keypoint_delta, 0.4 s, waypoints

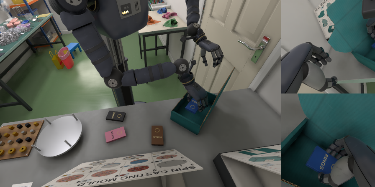R 239 564 458, 0 100 0, 76 0 -65, 51, tips 15 14 124, 21 80 125, 4 80 125, -13 80 122, -28 90 109. L 350 460 644, 21 91 -37, -45 42 78, 39, tips 15 -20 124, 21 -74 126, 5 -74 125, -12 -74 121, -27 -77 110. Base. Camera 634, -6 71 70, 100 9 0

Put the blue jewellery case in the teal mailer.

R500544500511500490489500509t499515498i500493499m500495499r500498499l500500500 L500500500498502504502498497t500499500i500500500m500499500r500500500l500499500 B500500500
